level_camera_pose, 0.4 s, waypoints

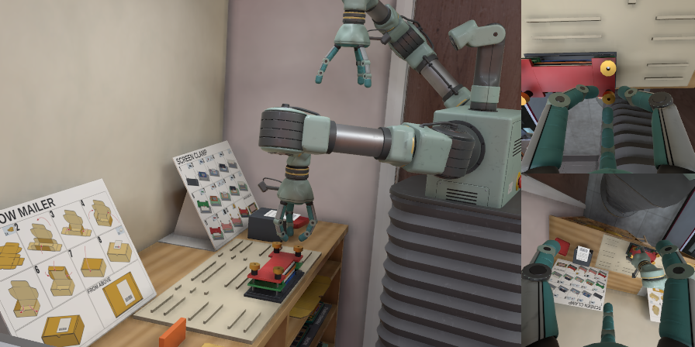R 244 65 1636, 0 100 0, -53 0 -85, 142, tips 0 -82 147, 71 41 147, -71 41 147. L 108 458 1475, 0 100 0, -17 0 99, 33, tips 0 25 146, 21 -12 147, -21 -13 146. Base. Camera 577, 1 20 98, 100 -6 0
R561516659500600500447500415142t500500500i500500500m500500500 L527614619500600500483500599033t500500500i500500500m500500500 B500500500

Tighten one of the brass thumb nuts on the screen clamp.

L524614620499600500407499537034 B501500500
